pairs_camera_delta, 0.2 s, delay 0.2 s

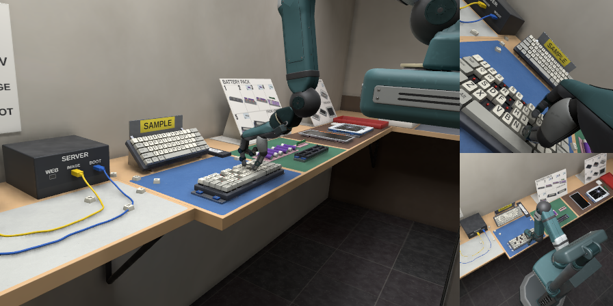R 56 31 951, -15 92 35, -78 -33 53, 9, tips 16 30 124, 15 65 125, 7 44 74. Camera 1138, 6 -97 -25

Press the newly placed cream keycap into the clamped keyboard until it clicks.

position x=+0 y=-1 z=+0 rotation rx=+0.0 ry=-0.1 rz=+0.0 grip=+2 thumb thumb_x=-1 thumb_y=-2 thumb_z=+2 index index_x=+0 index_y=+0 index_z=+0 middle middle_x=+0 middle_y=+0 middle_z=+0
